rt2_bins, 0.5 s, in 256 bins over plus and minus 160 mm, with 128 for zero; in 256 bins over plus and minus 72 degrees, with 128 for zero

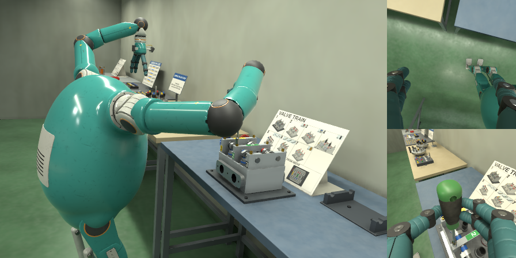R 459 -227 1225, 50 71 -49, 82 -57 1, 25, tips 0 -22 145, 12 21 146, -12 19 146. L 337 430 1256, 0 0 -100, 0 -100 0, 126, tips 0 75 145, 12 -74 147, -12 -74 147. Base. Camera -417 -1158 1400, 56 79 -24, 82 -56 7

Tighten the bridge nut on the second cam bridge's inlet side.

0 130 126 128 128 128 93 234 128 128 128 128 128 128 128 128 128 128 128 128 128 128 128 0 128 128 128 128 128 128 128 128 128 128 128 128
